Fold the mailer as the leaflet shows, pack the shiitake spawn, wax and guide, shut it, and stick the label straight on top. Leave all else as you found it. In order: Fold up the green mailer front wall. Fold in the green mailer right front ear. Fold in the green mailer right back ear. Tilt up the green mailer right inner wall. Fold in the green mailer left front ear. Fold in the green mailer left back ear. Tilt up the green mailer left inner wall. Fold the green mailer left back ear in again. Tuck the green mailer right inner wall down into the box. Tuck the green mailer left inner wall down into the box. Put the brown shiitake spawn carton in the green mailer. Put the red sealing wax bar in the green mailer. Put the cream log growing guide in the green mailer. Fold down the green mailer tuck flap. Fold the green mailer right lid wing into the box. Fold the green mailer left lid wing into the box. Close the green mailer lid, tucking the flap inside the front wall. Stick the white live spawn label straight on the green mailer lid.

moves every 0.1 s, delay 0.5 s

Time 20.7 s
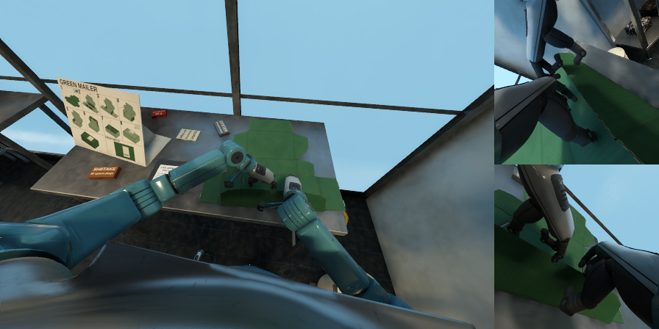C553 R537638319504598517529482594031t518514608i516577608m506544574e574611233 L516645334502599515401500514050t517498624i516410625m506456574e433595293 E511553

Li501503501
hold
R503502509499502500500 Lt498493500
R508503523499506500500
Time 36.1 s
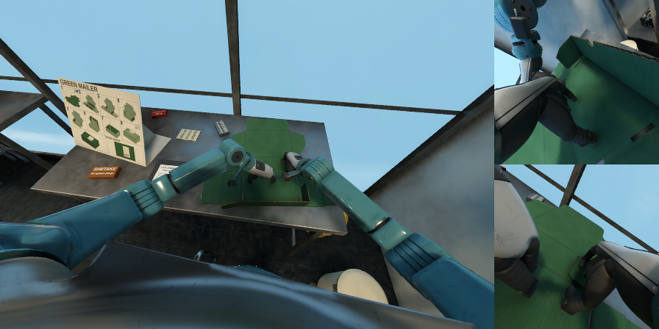C553 R540646353479597513503487599028t516516607i516576607m506543574e589596261 L516645338500599515400500501051t516498624i515409625m506456574e434596293 E511553

Li500499500
hold
Lt502493501i500499501
hold
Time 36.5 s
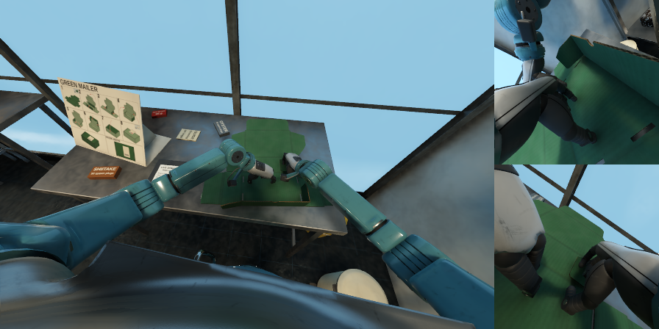C553 R540647353479597514503486599028t516516607i516577607m506543574e588597260 L516645338500599515400500501051t516498625i515408625m506456574e434596293 E511553

Li500500501
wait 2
Lt502492500
hold
Li501500499
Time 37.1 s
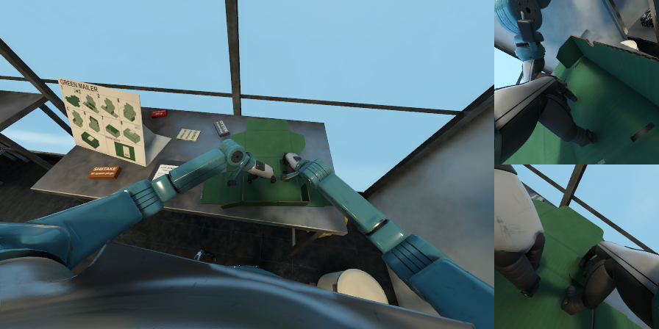C553 R540647353479597514503486599029t516516607i516578608m506543574e588597260 L516645338500599515400500501051t516498624i515409626m506456574e434596293 E511553

Ri500499500
R502500501499500500500
R510490500495499504500 Lt502491501
R518479500490498507500
R525476499490498507500
R528480498493498506500 Li500502501
R531486498
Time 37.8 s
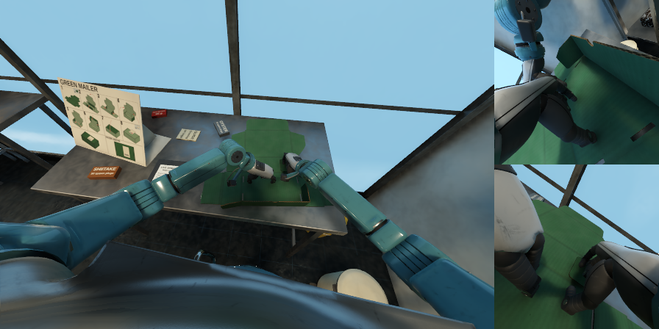C553 R540647353479597514503486599029t516516607i516577608m506543574e588597260 L516645338500599515400500501051t516498624i515408625m506456574e434596293 E511553

R531491499 Lt502490501
R520495500499500500500
R507499501
hold
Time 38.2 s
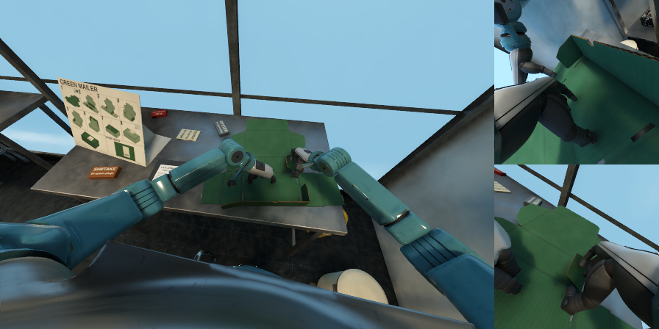C553 R548638352471596503501498600029t516516607i516577608m506543574e596592262 L516645338500599514400500501051t516498624i515408625m506456574e434596293 E511553

Li501502501
hold
Lt503490501
R501502502 Li501503500
